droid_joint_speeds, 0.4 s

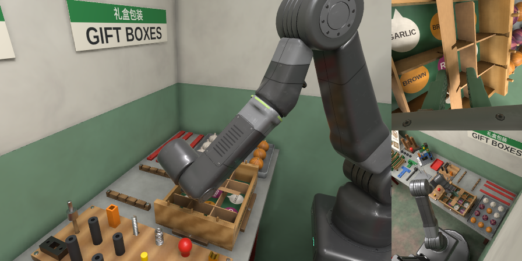R joints -36 44 94 -34 77 58, 482 85 78, -4 -70 -71, -5 -71 71, 24. Torso joints 387. Base. Camera 291 637 499, 35 -85 -40, -92 -38 0

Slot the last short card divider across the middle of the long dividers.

[0.00, 0.00, 0.00, 0.00, 0.00, 0.00, 1.00, 0.000, 0.000, 0.000, 0.000]
